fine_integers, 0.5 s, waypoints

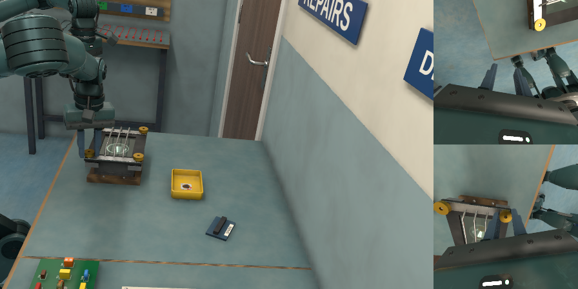R 386 -98 88, -1 0 -100, -99 -17 1, 25. L 381 165 174, 1 -1 -100, -63 -78 0, 36. Base. Camera 358 -1065 623, 31 84 -45, 95 -28 13
38627,-9827,8787,23951,-20273,-65,2457,38086,16507,17405,29592,-10401,121,3621,0,0,0

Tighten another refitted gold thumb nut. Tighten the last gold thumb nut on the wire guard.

38589,-9919,8787,23777,-20477,-66,3557,38088,16475,17393,29594,-10399,119,3621,8,8,1
